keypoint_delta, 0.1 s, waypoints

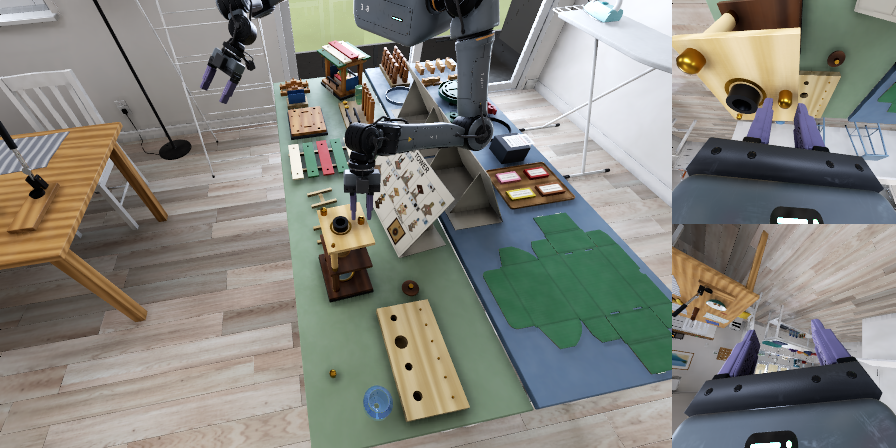R -414 507 965, -56 71 -43, 79 29 -54, 74. L 48 659 561, -1 91 -42, 100 0 -1, 32. Base. Camera 974, -3 78 62, 100 3 0

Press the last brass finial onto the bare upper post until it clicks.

R501500500 L500462501500500499500500499 B500500500
